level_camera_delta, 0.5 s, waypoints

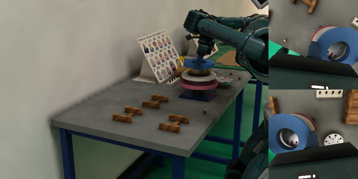R 354 438 1839, -26 96 7, 27 0 96, 0. L 303 437 1672, -26 96 4, 22 2 97, 0. Base. Camera 620, -1 31 95, 100 3 0

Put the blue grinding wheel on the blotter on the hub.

R499510488496498500500 L507509511505501498501 B500500500
